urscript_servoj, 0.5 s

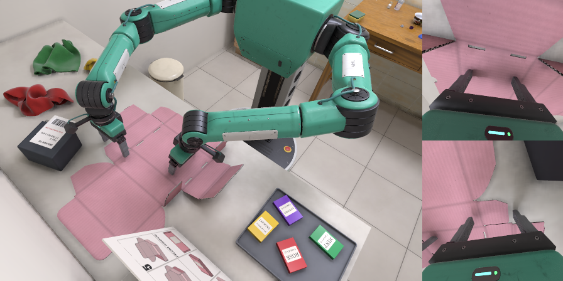R joints 86 19 -82 54 -94 90 -145, 776 -150 27, 1 8 -100, 0 -100 -8, 92. L joints 99 22 -109 80 -70 65 -37, 672 48 17, 0 -24 -97, 100 2 0, 92. Torso joints 530. Base. Camera 1008 375 737, -51 -34 -79, -63 78 6
servoj([1.4925, 0.3239, -1.4302, 0.9350, -1.6433, 1.5656, -2.5343]) # right
rq_move(42) # right
servoj([1.7339, 0.3831, -1.9063, 1.3905, -1.2207, 1.1316, -0.6461]) # left
rq_move(42) # left
set_torso([0.530])
set_base([0.000, 0.000, 0.0000])

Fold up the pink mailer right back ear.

servoj([1.4735, 0.3217, -1.4361, 0.9282, -1.6507, 1.5445, -2.5394]) # right
servoj([1.7234, 0.3797, -1.9109, 1.3861, -1.2253, 1.1237, -0.6486]) # left
set_base([0.000, 0.000, 0.0002])
